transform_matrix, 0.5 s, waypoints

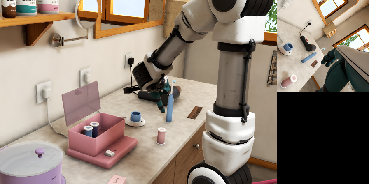R 248 -546 218, -46 -21 -86, -31 -87 38, 76, tips 15 1 124, 24 92 126, 6 92 125, -10 41 66. Camera 680 479 624, -30 -90 -32, -95 29 6
matrix: 0.832 -0.311 -0.459 0.248 -0.443 -0.871 -0.212 -0.546 -0.334 0.380 -0.862 0.218; gripper: 0.076; thumb: 0.015 0.001 0.124; index: 0.024 0.092 0.126; middle: 0.006 0.092 0.125; ring: -0.010 0.041 0.066

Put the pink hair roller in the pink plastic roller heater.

matrix: 0.686 0.136 -0.714 0.229 -0.070 -0.966 -0.251 -0.614 -0.724 0.222 -0.653 0.102; thumb: 0.015 0.002 0.124; ring: -0.010 0.040 0.066
